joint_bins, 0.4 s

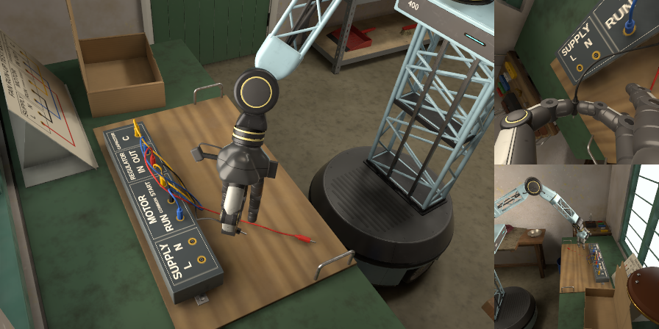R joints -12 58 -4 83 56 23 96, 918 228 137, 35 35 -87, -61 -62 -50, 4, tips 0 -17 158, 30 94 177, 0 10 160, -30 94 177. Torso joints 615. Camera 1213 660 847, -42 -57 -71, -84 53 7

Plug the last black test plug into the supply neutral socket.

165 120 191 156 129 40 66 0 128 128 128 128 128 128 128 127 126 128 128 128 128
